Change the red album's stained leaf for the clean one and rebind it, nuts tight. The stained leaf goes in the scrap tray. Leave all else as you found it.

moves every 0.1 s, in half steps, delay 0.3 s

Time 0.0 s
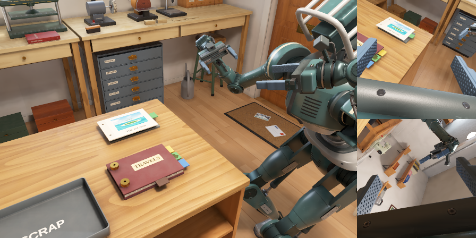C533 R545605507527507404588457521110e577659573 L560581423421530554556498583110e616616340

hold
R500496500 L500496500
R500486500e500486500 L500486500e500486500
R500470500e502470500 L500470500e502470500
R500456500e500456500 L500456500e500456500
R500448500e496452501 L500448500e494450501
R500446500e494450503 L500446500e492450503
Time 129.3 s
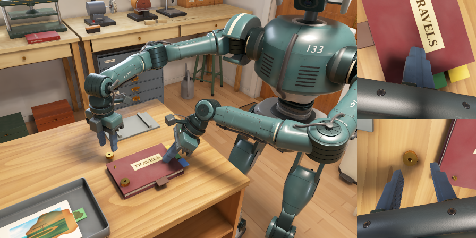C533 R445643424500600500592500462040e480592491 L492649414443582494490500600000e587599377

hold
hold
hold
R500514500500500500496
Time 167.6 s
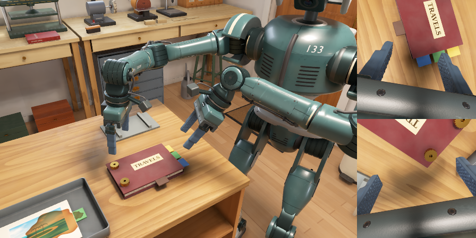C533 R458626416488599495502495400110e479590493 L508620405443582494490500600077e599585364

R498472545489436538500
R500478530492454527500
R500488516496474515500
hold
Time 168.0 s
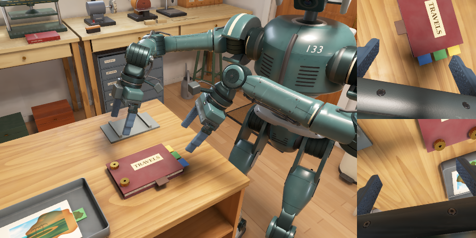C533 R456620428465590472556496417110e479588518 L508620405444583494490500600110e598585364

hold
hold
hold
hold
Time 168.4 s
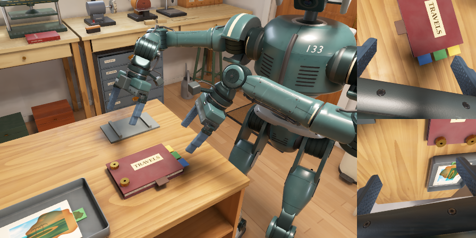C533 R456618431462585464569501428110e481587524 L508620405444583494490500600110e598585364

hold
hold
hold
hold
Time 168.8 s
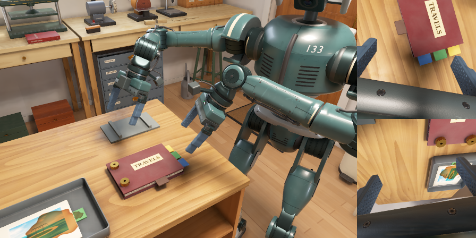C533 R456618431462585464569500428110e481587524 L508620405444583494490500600110e598585364

hold
hold
hold
hold
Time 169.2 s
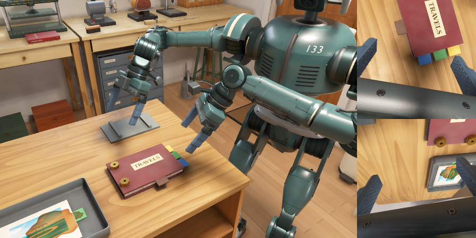C533 R456618431462585464569500428110e481587524 L508620405444583494490500600110e598585364

done
